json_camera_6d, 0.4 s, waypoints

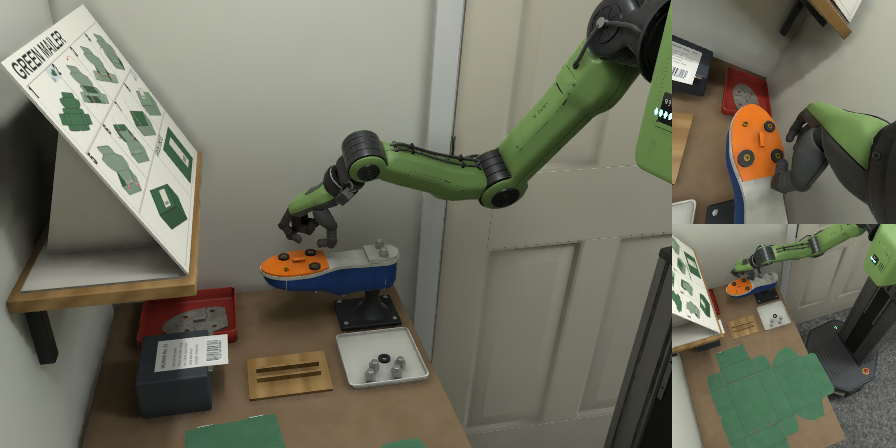R -49 41 1128, 3 85 52, -92 -18 35, 18, tips 16 24 106, 17 70 107, 7 44 74, -10 40 66. Base. Camera 1494, 0 -89 -46
{"arm": {"position": [-0.049, 0.041, 1.128], "rotation": [-0.390, 0.491, -0.779, -0.920, -0.177, 0.349], "gripper": 0.018, "thumb": [0.016, 0.024, 0.106], "index": [0.017, 0.070, 0.107], "middle": [0.007, 0.044, 0.074], "ring": [-0.010, 0.040, 0.066]}, "base": [0.000, 0.000, 0.000]}

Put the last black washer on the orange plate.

{"arm": {"position": [-0.030, 0.032, 1.092], "rotation": [-0.330, 0.495, -0.804, -0.944, -0.147, 0.297], "gripper": 0.018, "thumb": [0.016, 0.024, 0.106], "index": [0.017, 0.070, 0.107], "middle": [0.007, 0.044, 0.074], "ring": [-0.010, 0.040, 0.065]}, "base": [0.000, 0.000, 0.000]}
